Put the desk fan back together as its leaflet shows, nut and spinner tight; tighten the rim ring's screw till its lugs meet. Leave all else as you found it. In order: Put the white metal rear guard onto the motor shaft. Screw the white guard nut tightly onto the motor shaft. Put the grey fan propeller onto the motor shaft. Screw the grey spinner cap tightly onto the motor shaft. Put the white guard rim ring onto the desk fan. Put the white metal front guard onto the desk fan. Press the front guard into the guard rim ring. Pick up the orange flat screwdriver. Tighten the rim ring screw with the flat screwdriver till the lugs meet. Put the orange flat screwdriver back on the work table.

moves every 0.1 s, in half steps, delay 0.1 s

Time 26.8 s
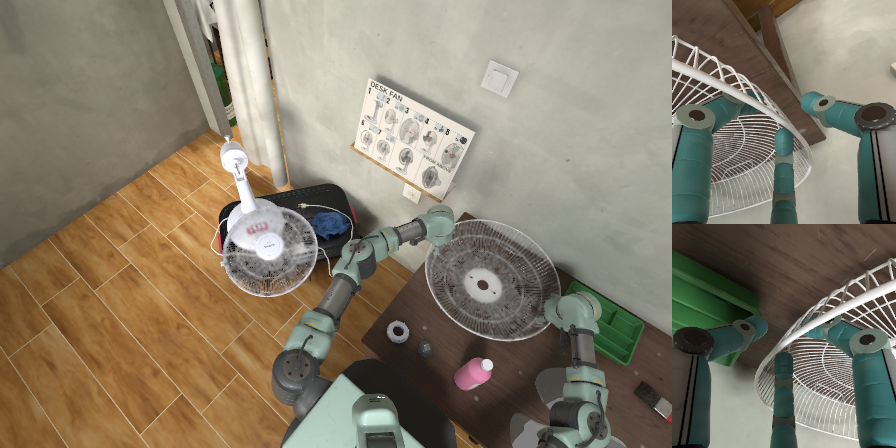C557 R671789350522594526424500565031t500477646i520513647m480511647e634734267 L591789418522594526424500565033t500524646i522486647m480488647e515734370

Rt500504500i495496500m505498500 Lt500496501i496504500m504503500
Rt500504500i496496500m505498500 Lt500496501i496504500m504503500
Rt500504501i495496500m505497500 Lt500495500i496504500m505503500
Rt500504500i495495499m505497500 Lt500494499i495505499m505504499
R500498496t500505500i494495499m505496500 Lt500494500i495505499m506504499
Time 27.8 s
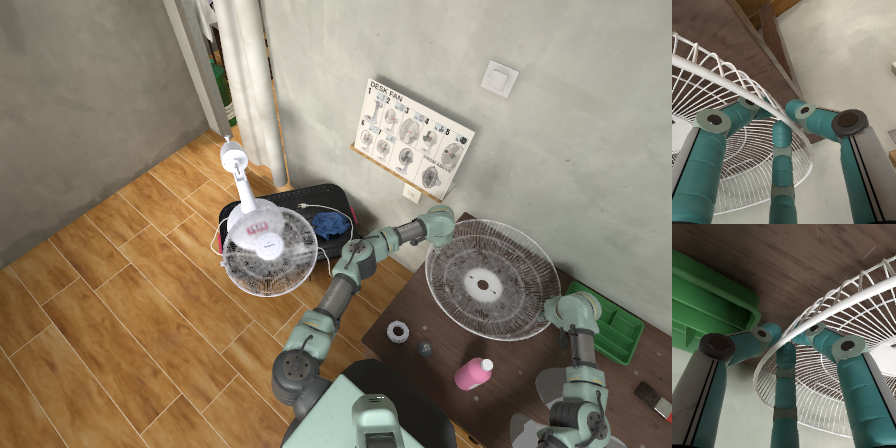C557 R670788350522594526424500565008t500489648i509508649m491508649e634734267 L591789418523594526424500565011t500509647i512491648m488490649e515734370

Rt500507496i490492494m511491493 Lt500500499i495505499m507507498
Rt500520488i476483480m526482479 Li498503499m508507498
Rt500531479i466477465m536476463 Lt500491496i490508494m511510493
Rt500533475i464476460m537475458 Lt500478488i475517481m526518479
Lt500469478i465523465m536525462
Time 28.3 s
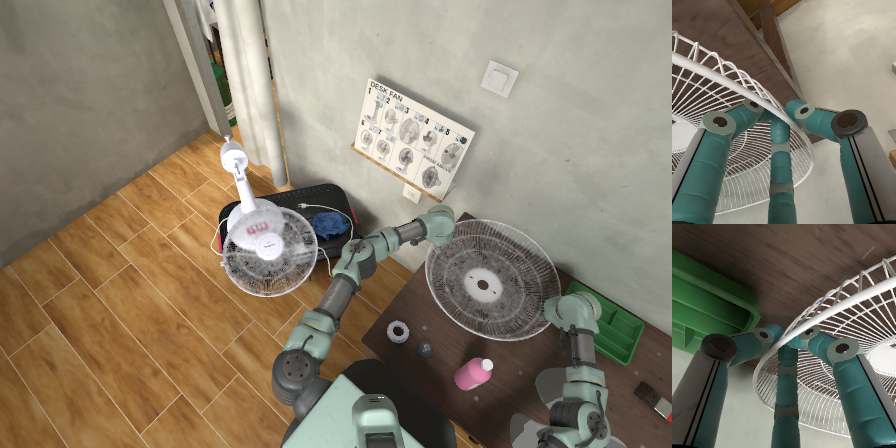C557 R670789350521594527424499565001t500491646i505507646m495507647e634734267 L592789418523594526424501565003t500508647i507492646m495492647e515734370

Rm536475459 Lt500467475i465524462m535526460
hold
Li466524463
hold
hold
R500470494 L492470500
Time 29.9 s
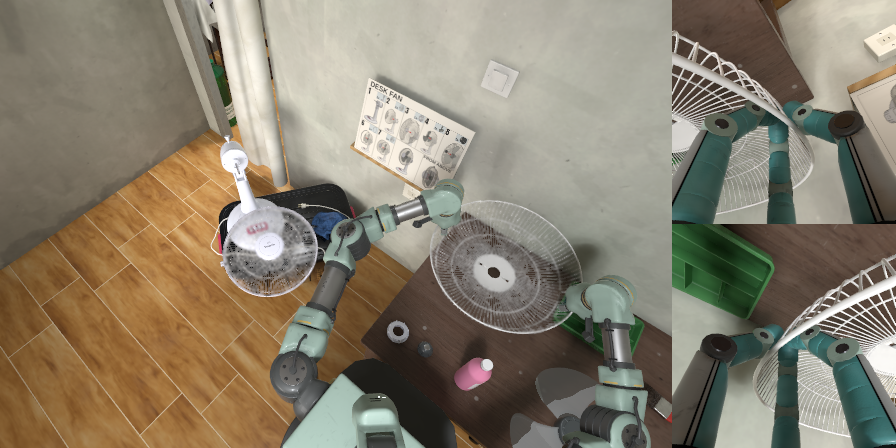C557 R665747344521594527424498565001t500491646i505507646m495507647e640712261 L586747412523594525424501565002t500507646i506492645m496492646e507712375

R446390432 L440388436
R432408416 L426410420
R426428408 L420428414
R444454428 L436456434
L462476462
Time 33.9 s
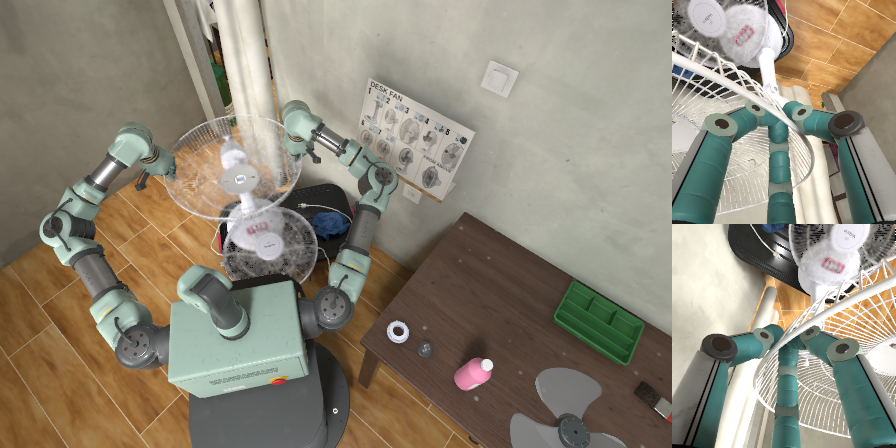C557 R462729470491594532403498477001t500491646i505507646m496507647e524699416 L361730447494594533403501478002t500507646i505492645m496492646e328699372

B526505523
B518504516
hold
hold
hold
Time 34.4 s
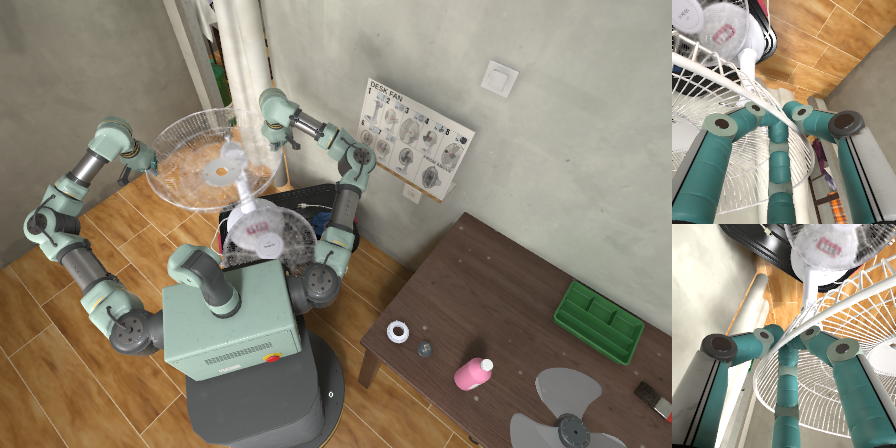C557 R451729478489594532404499472001t500491646i505507646m496507647e516699427 L350729449492594533404502473002t500507646i505492645m496492646e321699373

hold
hold
hold
hold
hold
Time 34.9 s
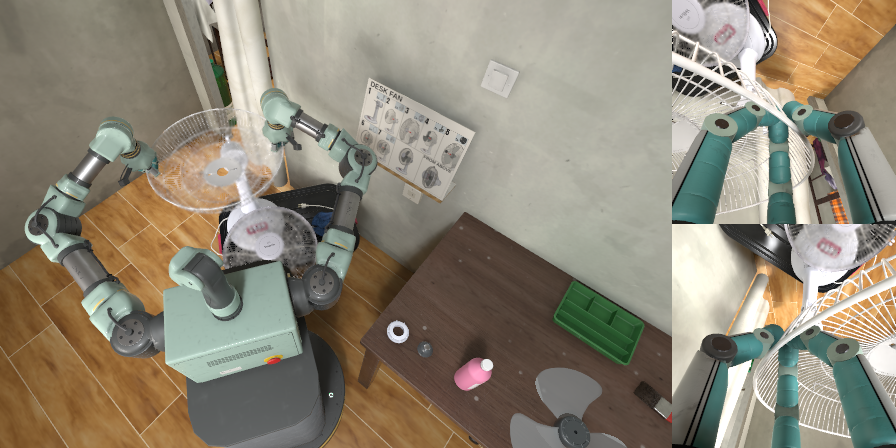C557 R451729478489594532404498472001t500491646i505507646m496507647e515699427 L351729449492594533404501473002t500507646i505492645m496492646e322699373

hold
R508512496516500506500 L508508490516498506500
R512528496530498510500 L516522486530496510500
R518542494542498514500 L522532482542496516500
R520544494546498514500 L526534480546496518500
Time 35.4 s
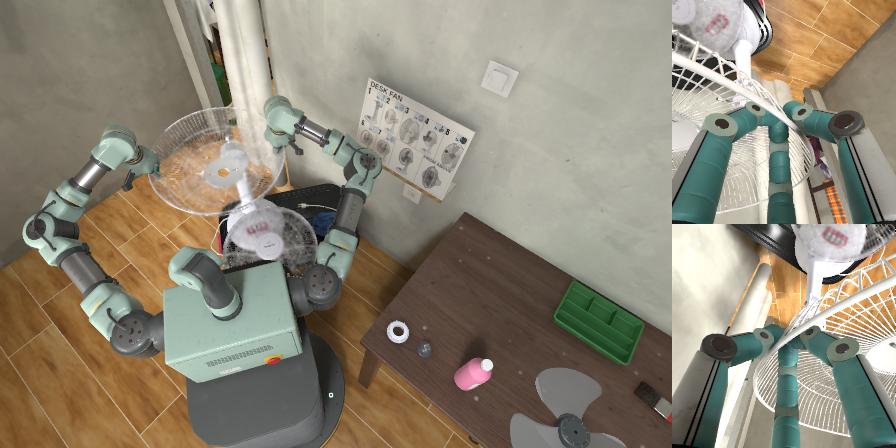C557 R452733478484589543404497471001t500491646i505506646m496507647e522706426 L353732448488589545404501472001t500507646i505492645m496492646e318704370

R520544494548498516500 L526534478546496518500
R520546496548498516500 L526538478546494518500i467524464
R518548498548498516500 L524542480546494518500
R516552500548498514500 L524548484546494518500
R516556504548498514500 L522554488548496518500
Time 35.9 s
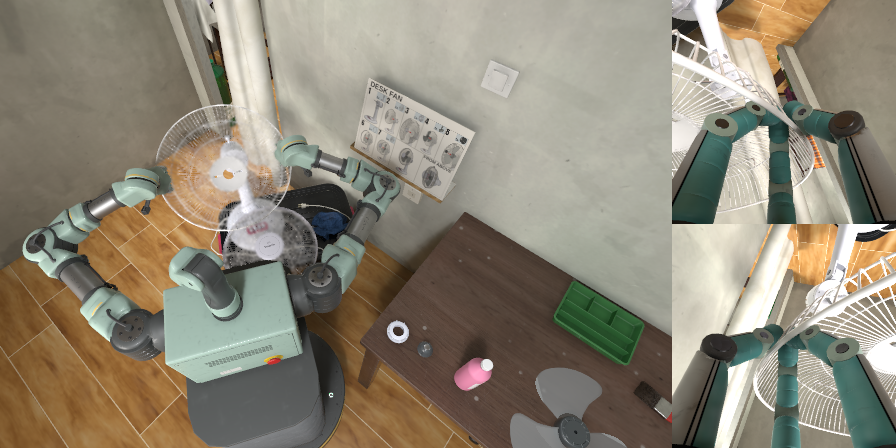C557 R456742478474570567405495468001t500491646i505506646m496507646e534721422 L357740446478570568405500469001t500508646i505492645m496492646e314713367

R514562508548498516500 L522560492548494518500
R512572514550498516500 L522572496548494518500
R510582518550498516500 L522584502546494518500
R510594524550500516500m535475460 L520596508546494518500
R506602530550500516500 L518604514548494518500
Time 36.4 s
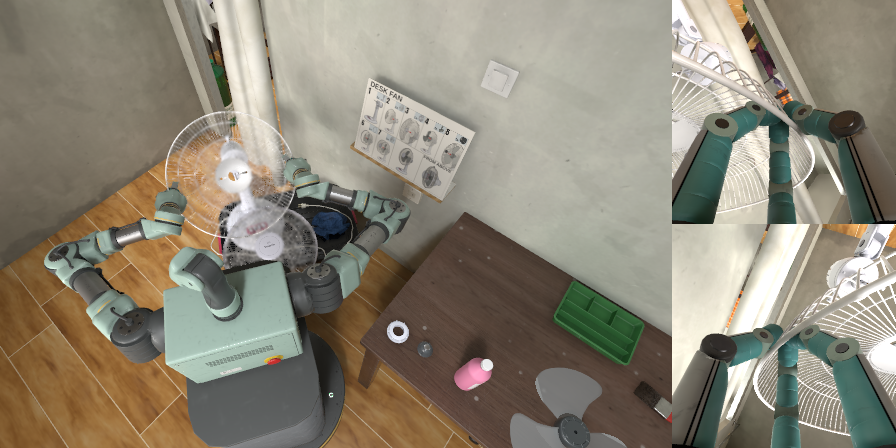C557 R458758483465536586407495464001t500491646i505506646m496507646e545745409 L361756446468537587406499466001t500508646i505493645m496492646e316737366

R502604532548498516500e484630438 L516610518548494516500
R500604534546498514500e462648430 L514610520546494516500
R500596528540498512500e446650426 L514598518540496516500
R500584524536500510500e432642426 L512586516534496514500
R500572522532502510500e418632426 L512574516530496512500
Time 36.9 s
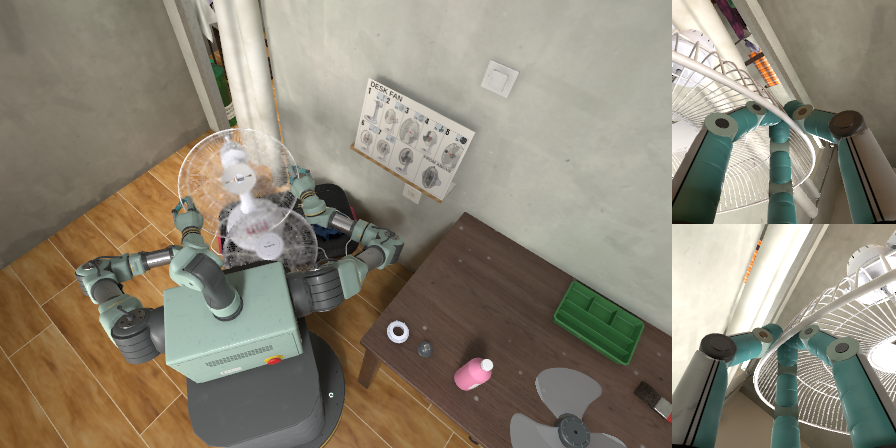C557 R459778490460505592408497460000t500490647i505505646m496506646e540772395 L363777450463506593407500463001t500508647i506493645m496493646e324757365

R500562518526502508500e412614432 L510560514526496510500
R498544510 L508538510
Ri465477462
hold
hold
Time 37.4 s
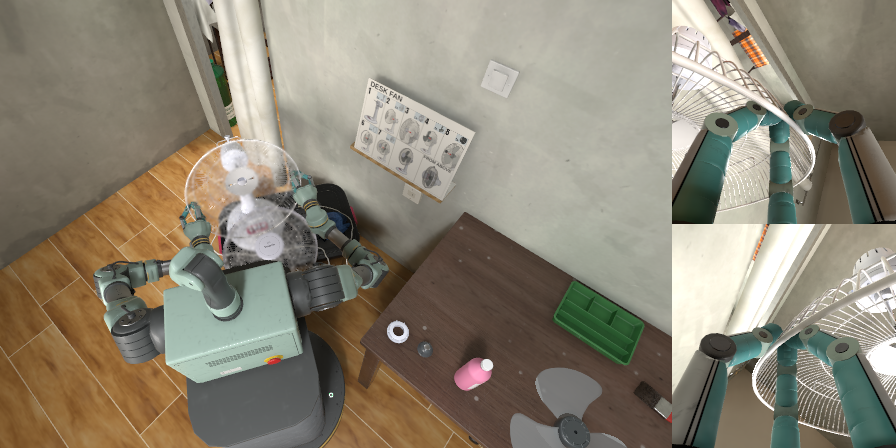C557 R460786493460494591408499460000t500490647i505505646m496506646e530786386 L364785452462493592408500462001t500508647i506493645m496493646e330763365

hold
R484494520500504502500 L490496528500500500500
R476496540500506502500 L478496556500502498500
R468498556 L468498574500502498500e510464538
R466502560498506500500 L468500578498502498500
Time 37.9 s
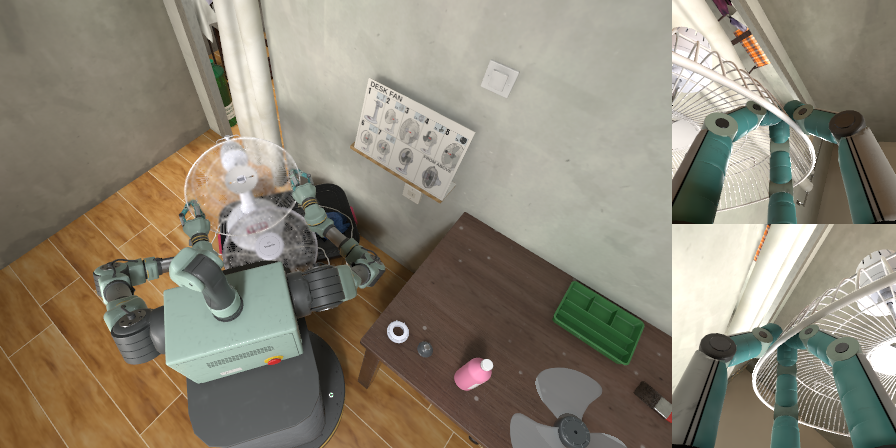C557 R458787498461494592408498461000t500490647i505505646m496506646e525787389 L362786459464494593407501464001t500508647i506493645m496493646e330760368

R468502560 L472504572
R468506558 L476506566
R470508558500504502500 L478508562
R470510556 L478510560
R470510556e406500530 L478510560e538492534
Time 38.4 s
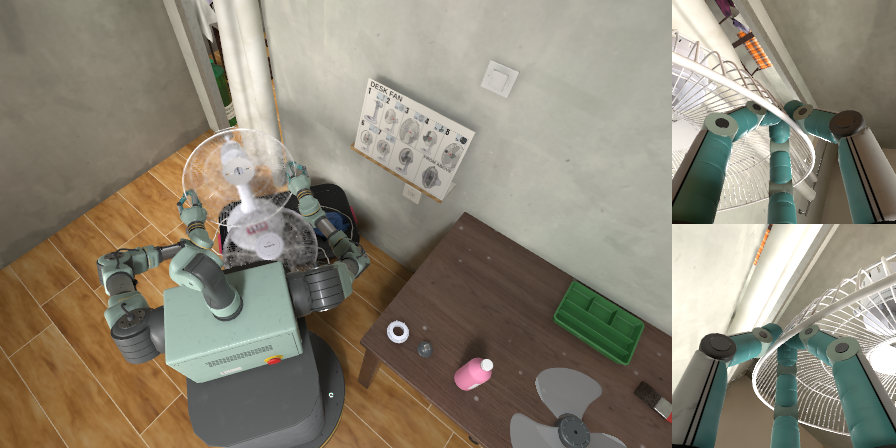C557 R452790510462494593407499462000t500490647i505505646m496506646e512787396 L356789472465495593406501465001t500508647i506493645m496493646e334757374

R470512552 L480510556e538492534
R476506538 L486502540
hold
hold
hold
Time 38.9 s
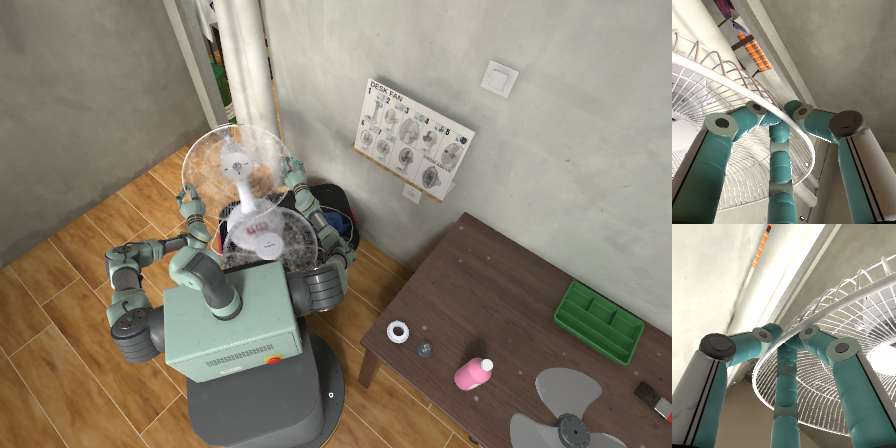C557 R449793517463495593407499462000t500490647i505505646m496506646e503785400 L353792479465495593406501465001t500508647i506493645m496493646e337756377

L502490502
hold
R492490500 L500492506
R490492504 L500490508502498502500
R488494508502502504500 L498490512
R488494510 L496488514
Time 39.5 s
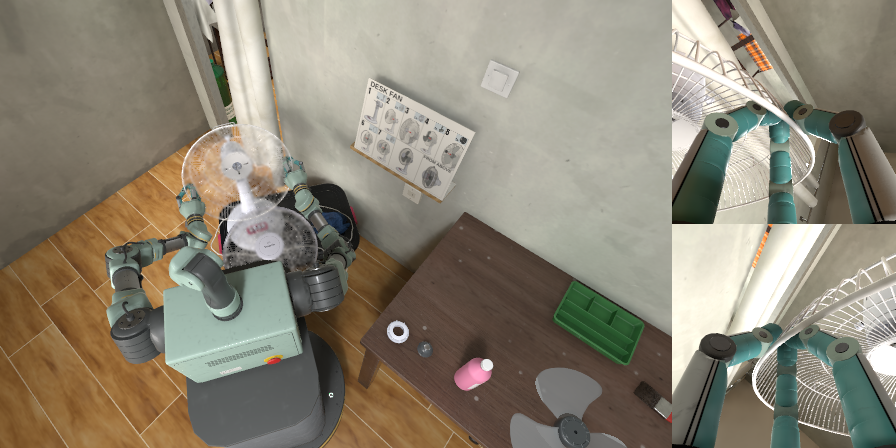C557 R449793518463495593407498463000t500490647i505505646m496506646e503784401 L353792480465495593406500465001t500508647i506493645m496493646e338756378

R486494510 L496488516500498502500
R486494510502504504500 L496488516m533524462
R486494510 L496490516500498502500
R488494510 L496492514
R488492510 L498494514
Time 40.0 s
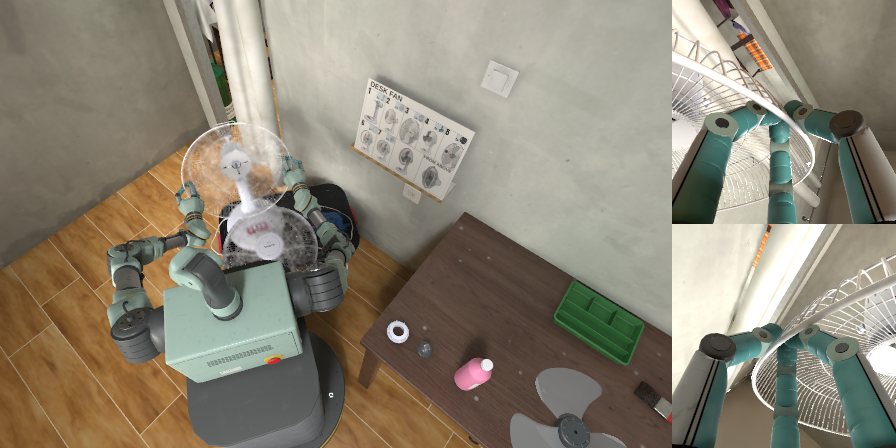C557 R448794520463494593407497463000t500490647i505505646m496506646e501781405 L351791483465494594406499465001t500508647i506493645m496493646e339755379

R488492510 L498494514
R488492512 L498494514
R486492512 L498494514
R488494512 L498496514
R486492510 L496496514
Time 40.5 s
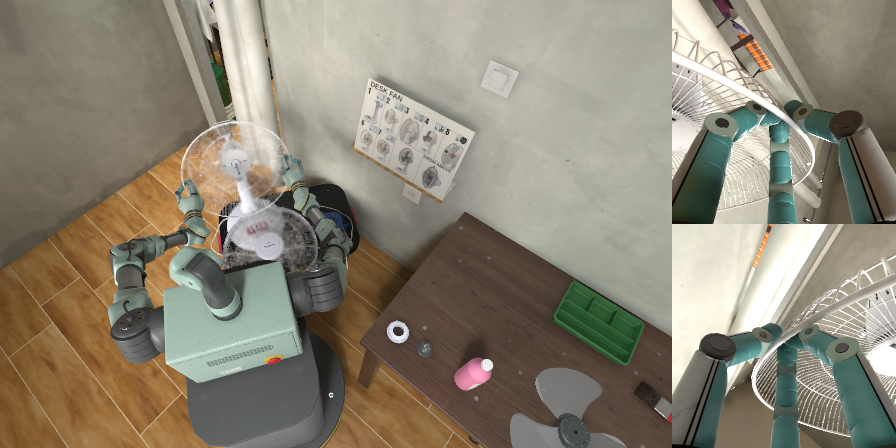C557 R447795523463494593407497463000t500490647i505505646m496506646e499778408 L351792486465494594406499465001t500508647i506493645m496493646e341755380

R486492510 L498496514
R488490510 L498494514
R488490508
R490490504500502502500 L500494508
R500496494500500500500 L502494498500500500500
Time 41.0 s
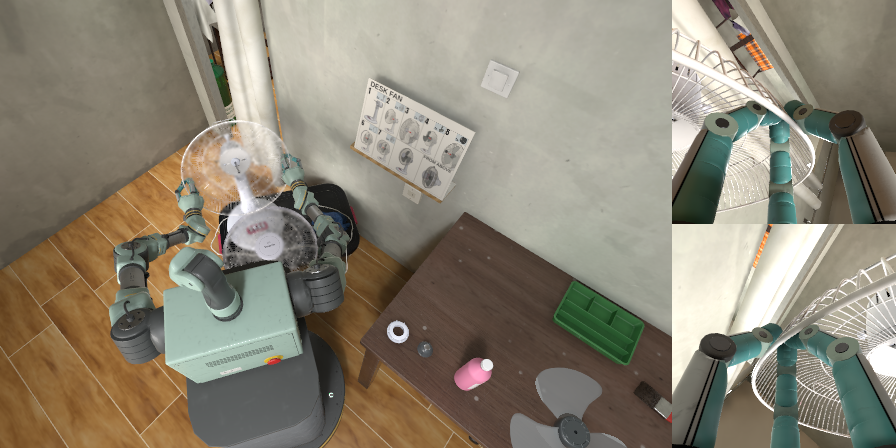C557 R446796525463494593407497463000t500490647i505505646m496506646e497776410 L350792488465494594406498465001t500508647i506493645m496493646e343756381

hold
hold
hold
R496490500
hold
